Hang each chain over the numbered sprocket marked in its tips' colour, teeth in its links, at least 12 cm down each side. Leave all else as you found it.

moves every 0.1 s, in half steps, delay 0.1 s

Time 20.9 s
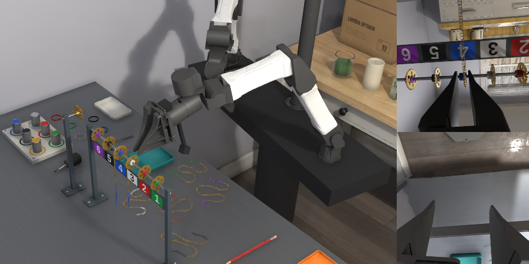C535 R531762664500600500550500414075 L470733550427529438565503424015

L569624537549486449500
L577614540546484449500
L578606538542482451500
L570602533535484458500
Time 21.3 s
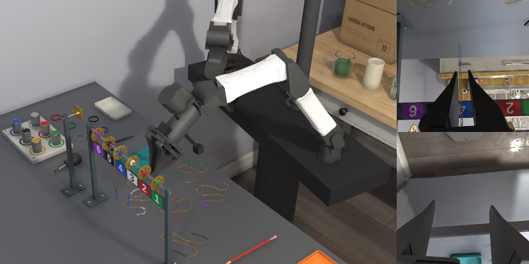C535 R531762664500600500550500414075 L481755557446566447572503430015

L555598522528486468500
L536594511519490477500
L520580502512492486500
L513562502507496490500
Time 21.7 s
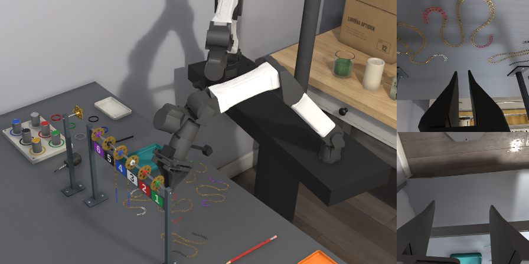C535 R531762664500600500550500414075 L491772561466584457578499437015

L509542501
hold
L503516500
hold
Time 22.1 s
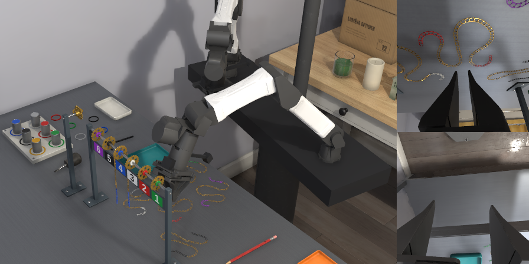C535 R531762664500600500550500414075 L492779561470586458578497438015

hold
L500518500
L497526500
L497534500
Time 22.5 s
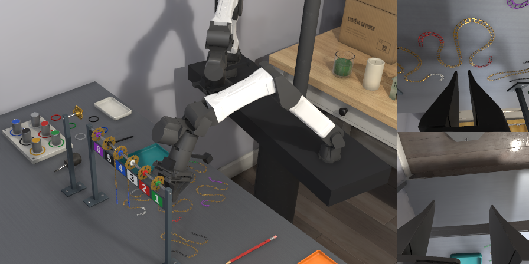C535 R531762664500600500550500414075 L492779562470586458578498438015

L499540502503500500500
L500540500
L499536504
L498528503
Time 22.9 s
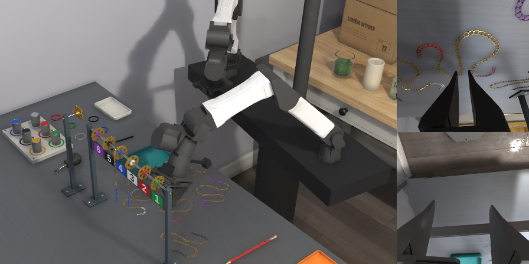C535 R531762664500600500550500414075 L492784561470586459578498438015

L500522500
hold
L500522500
hold
hold
L499524502501500498491
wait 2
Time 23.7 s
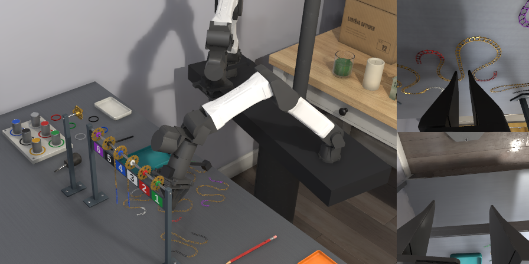C535 R531762664500600500550500414075 L491786562470586459578498438006

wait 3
L499518502
L499508502
L498496499500500500500
L497478498
L495456494499500504500
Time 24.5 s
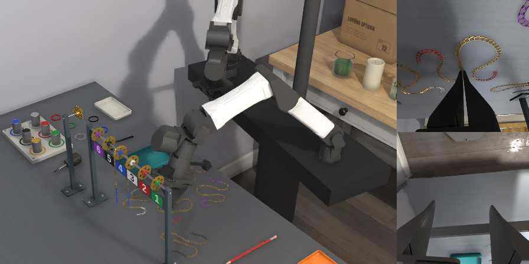C535 R531762664500600500550500414075 L492785562470586459578498438002

L494434488497502508500
L494410484495504511500
L496386478490506517500
L499368470485508524500
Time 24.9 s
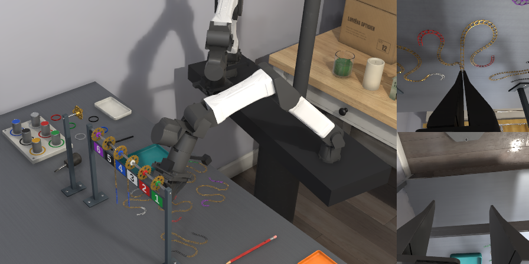C535 R531762664500600500550500414075 L491777560468585458578499437002

L501358464482510529500
L506356460478512531500
L513360458476512530500
L519366457475512529500
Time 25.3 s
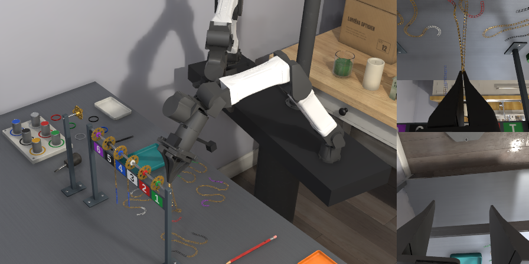C535 R531762664500600500550500414075 L491755554453574453574504433002

L519370452473510527500
L520370451471510526500
L520370451471508526500
L521380453471508524500
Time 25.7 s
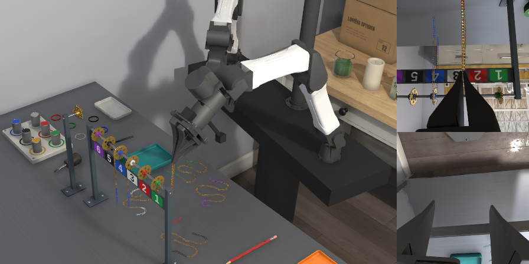C535 R531762664500600500550500414075 L493733546439557446569505428002

L521394456473506520500
L518412464477506515500
L515428472481504513500
L510446483
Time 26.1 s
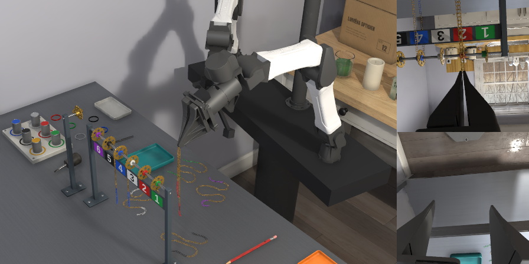C535 R531762664500600500550500414075 L497716539431542441566502425002

L507460490491502509500
hold
L504476498
hold
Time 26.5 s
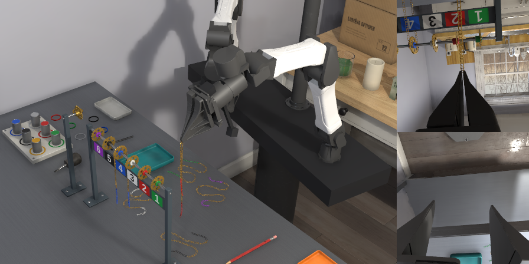C535 R531762664500600500550500414075 L498711537429536440565501424002

hold
hold
hold
hold
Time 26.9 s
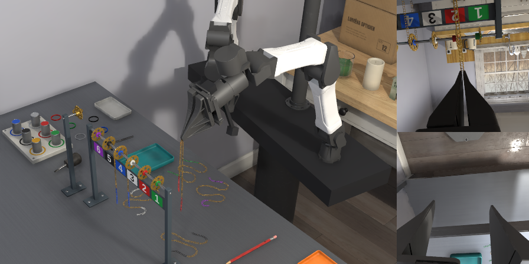C535 R531762664500600500550500414075 L498710537429536440565501424002

hold
hold
hold
hold
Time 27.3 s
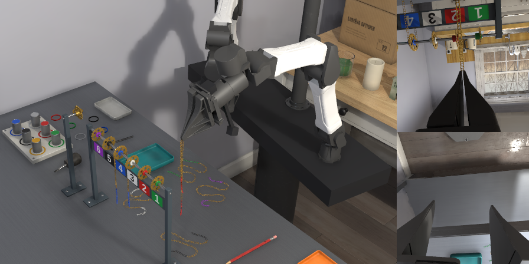C535 R531762664500600500550500414075 L498710537429536440565501424002

hold
hold
hold
hold
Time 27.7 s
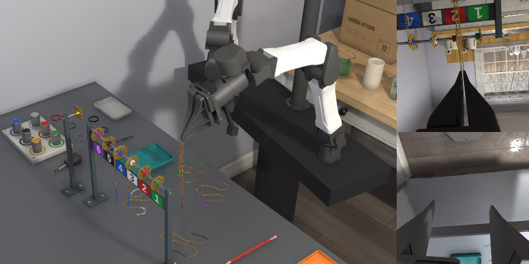C535 R531762664500600500550500414075 L498710537429536440565501424002

hold
L500488497
L497488493495500504500
L492482487493500507500
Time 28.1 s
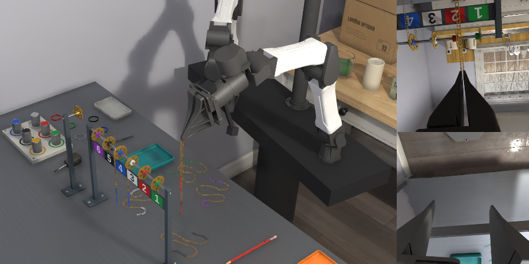C535 R531762664500600500550500414075 L498710537428536440564501424002

L481470479488500514500
L471456472482500522500
L463438466476500530500
L462422463473502535500
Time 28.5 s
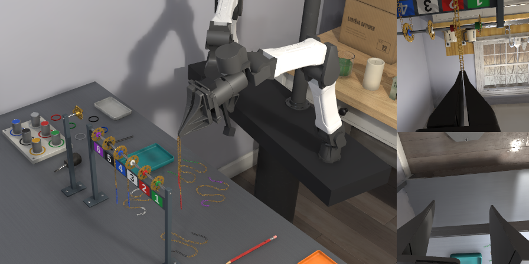C535 R531762664500600500550500414075 L496706535426528438564500424002

L464410467471502538500
L466408471469502537500
L470410474469500537500
L473420469471500534500
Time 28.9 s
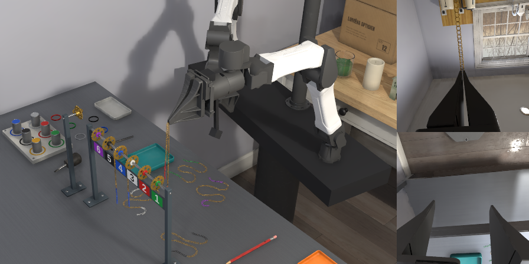C535 R531762664500600500550500414075 L489692530423502437563501423002

L469442468477500528500
L461462465482500522500
L457484464486500517500
L456496461487500515500
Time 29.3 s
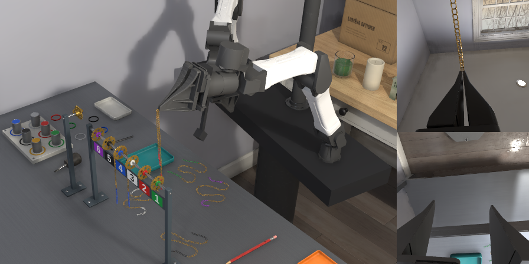C535 R531762664500600500550500414075 L484681524424480438563502423002

L464506464489500512500
L474514471
L487532484502500497500
L497550493511500488500
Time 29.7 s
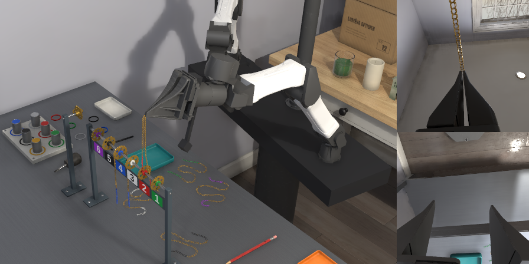C535 R531762664500600500550500414075 L477682519426471439563501423002

L502566501517500480500
L507586507521500473500
L516584516525500471500
L524574525524500473500
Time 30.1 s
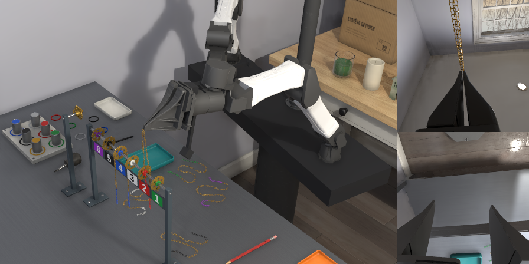C535 R531762664500600500550500414075 L477692519424483437563501423002

L530558531520500475500
L527548534517500480500
L520536534512500486500
L511528530506500492500
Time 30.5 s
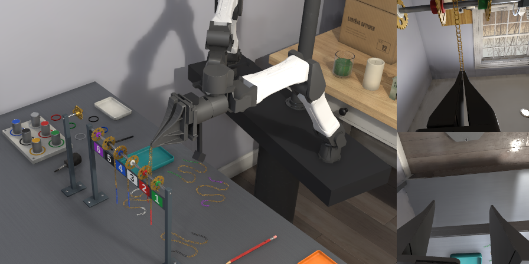C535 R531762664500600500550500414075 L481705523423504436564502423002

L503522524503500495500
L499520519
L499514512
L500506507
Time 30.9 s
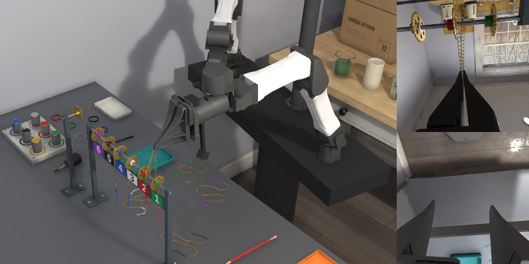C535 R531762664500600500550500414075 L482710527423509437564501423002

L499498504
hold
hold
hold
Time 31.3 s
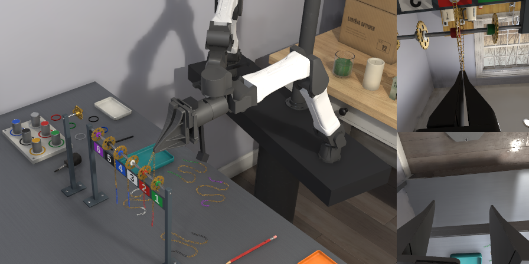C535 R531762664500600500550500414075 L481712527423510437564501423002

hold
hold
hold
hold
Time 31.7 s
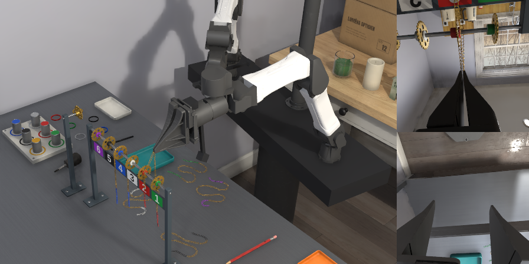C535 R531762664500600500550500414075 L481712527423510437564501423002

hold
hold
hold
hold
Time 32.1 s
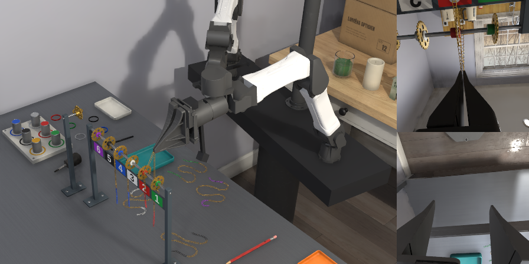C535 R531762664500600500550500414075 L481712527423510437564501423002

hold
hold
hold
hold
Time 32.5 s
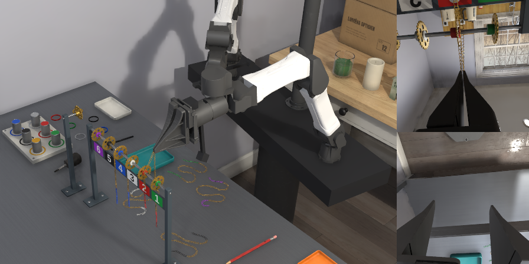C535 R531762664500600500550500414075 L481712527423510437564501423002

L497490500
L494496498500502500500
L485502497
L480504493500502500500
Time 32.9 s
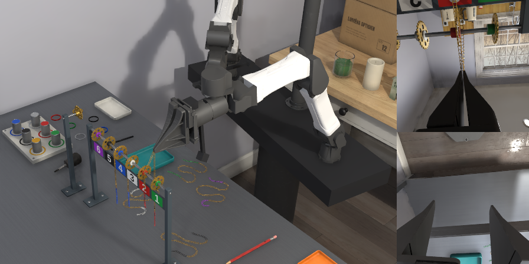C535 R531762664500600500550500414075 L482712527423510437564501423002

L482508484
L479510485501498498500
L477510484
L479510478
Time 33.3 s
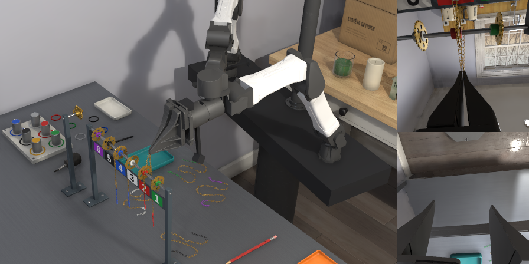C535 R531762664500600500550500414075 L478712525423510437563501423002

L474512481500498500500
L474514481
L479518478
L479520485500498500500
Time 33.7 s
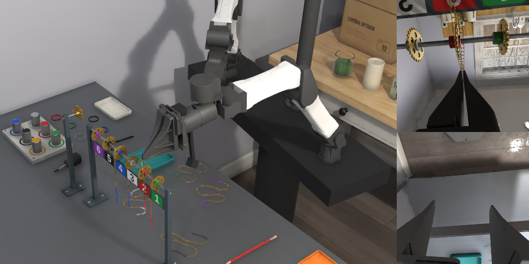C535 R531762664500600500550500414075 L475714522424511436565501424002

L480522486
L489516485
L489512492
hold
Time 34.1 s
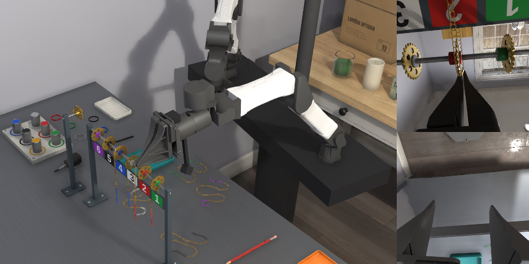C535 R531762664500600500550500414075 L472718519424511435565501424002

hold
hold
hold
hold
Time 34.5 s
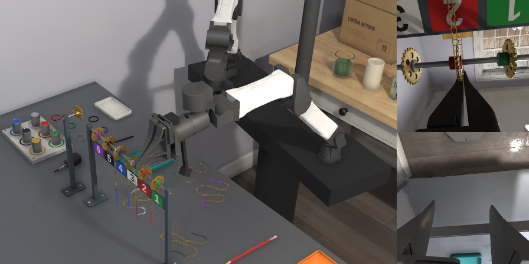C535 R531762664500600500550500414075 L471718519424511436565501424002

hold
hold
hold
hold
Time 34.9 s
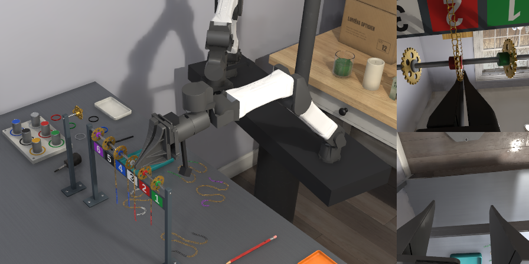C535 R531762664500600500550500414075 L471718519424511436565501424002

hold
hold
hold
hold
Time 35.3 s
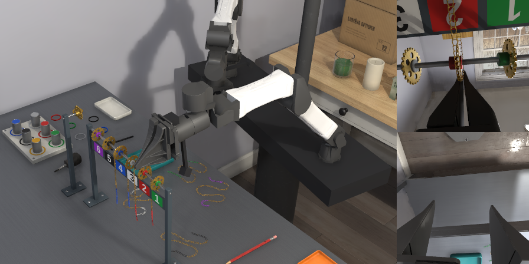C535 R531762664500600500550500414075 L471718519424511436565501424002

hold
hold
hold
L500502497500498500508
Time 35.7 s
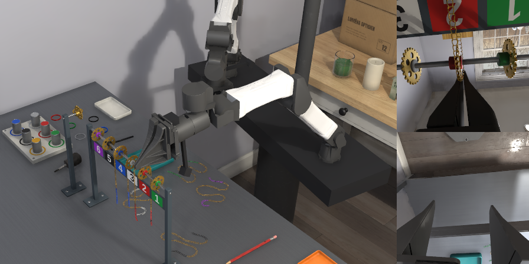C535 R531762664500600500550500414075 L471718519424511436565501424002

hold
hold
hold
L500500500
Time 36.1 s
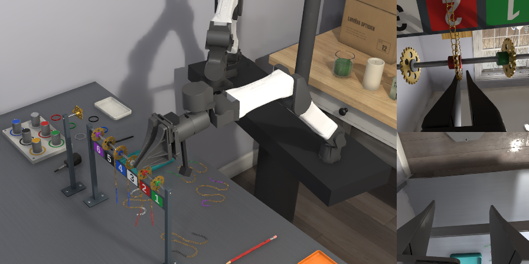C535 R531762664500600500550500414075 L471718519425511435565501424009

L502494504499500502500
L510486510
L519480518
L532478530499500502500
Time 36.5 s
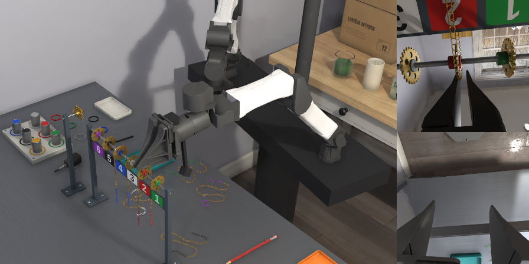C535 R531762664500600500550500414075 L472717519424510435565501424009

L541476542
L543494553501502498500
L535518562504508491500
L515552569509514480506
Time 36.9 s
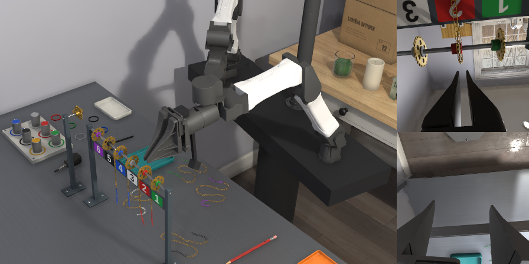C535 R531762664500600500550500414075 L478716525424510435565501424009

L491586572515518469500
L473612579519522462500
L469630588522526455500
L469634596524528453500
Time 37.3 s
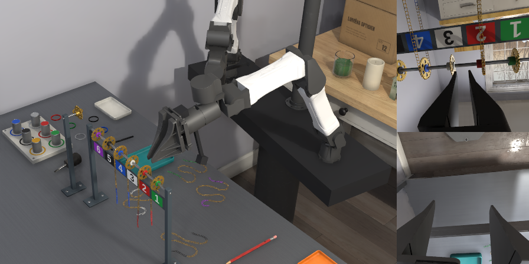C535 R531762664500600500550500414075 L478727537421526444557498418015

L474628599524530453500
L481622602524530453500
L490620601522528455500
L494618591520526458500
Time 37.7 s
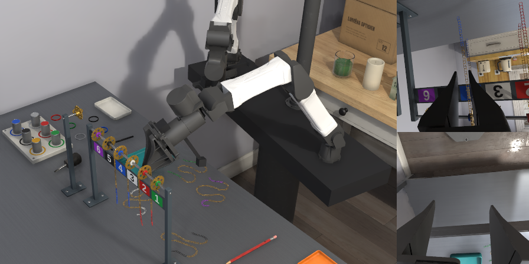C535 R531762664500600500550500414075 L473749553425554463542496409015

L497618574517522466500
L496612554514518473500
L496604534510512483500
L496584519505508489500
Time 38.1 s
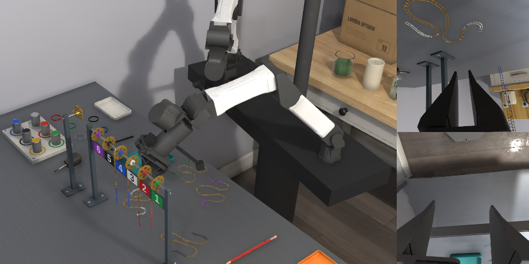C535 R531762664500600500550500414075 L472769567435573479529499404015

L496558509
L498534506502502497500
hold
L498514506
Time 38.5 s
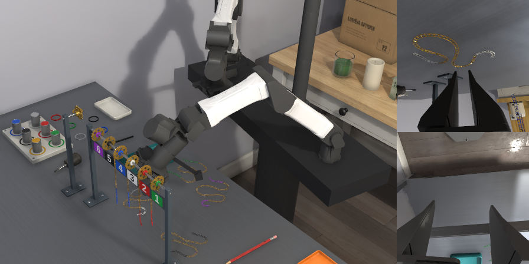C535 R531762664500600500550500414075 L472779569437576483526500404015

hold
hold
L497516505501500498500
L497526508
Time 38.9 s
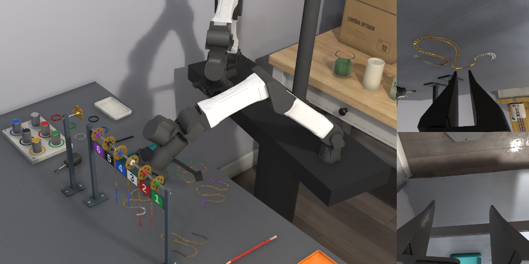C535 R531762664500600500550500414075 L472779569438576483526500403015

L496534509
L496538509500498500500
L500544507
L502542504
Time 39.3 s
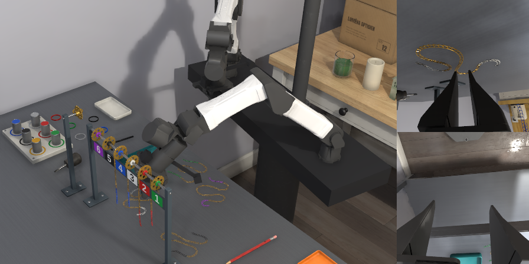C535 R531762664500600500550500414075 L471783570438576483526500404015

L503536502
L500528503
hold
hold
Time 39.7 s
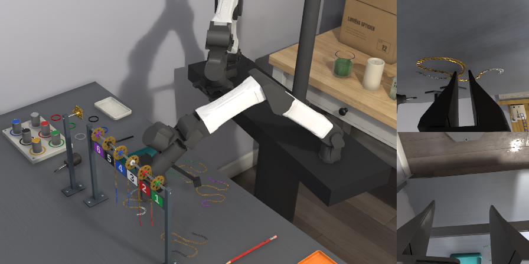C535 R531762664500600500550500414075 L471786570437576483527500404015

L505530503501500496500
hold
L505528503501500496490
hold
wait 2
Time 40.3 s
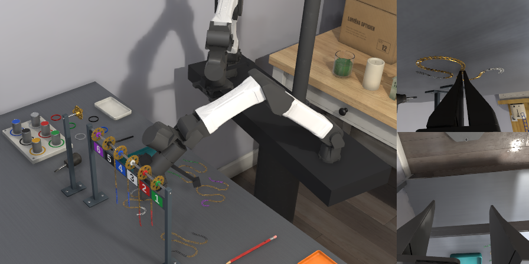C535 R531762664500600500550500414075 L471786570437576483526500404002

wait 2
L506524502
L505516503
L502502504
L502484501501500498500
L502464501500498500500
L503448502498498503500
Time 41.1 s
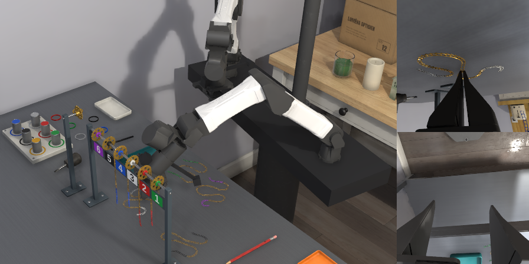C535 R531762664500600500550500414075 L471784570437576483527500404002

L507422490495494507500
L507396483494492513500
L508380479491488516500
L513374472491484520500
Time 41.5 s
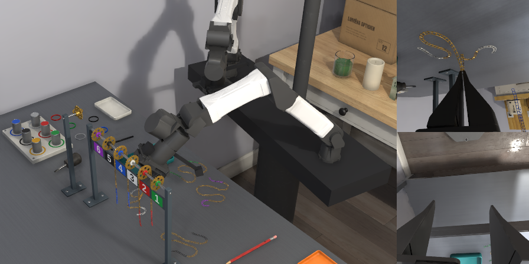C535 R531762664500600500550500414075 L473773569436574479530499405002

L522370466489482522500
L531370460488480524500
L537370458488478524500
L540374457488478524500
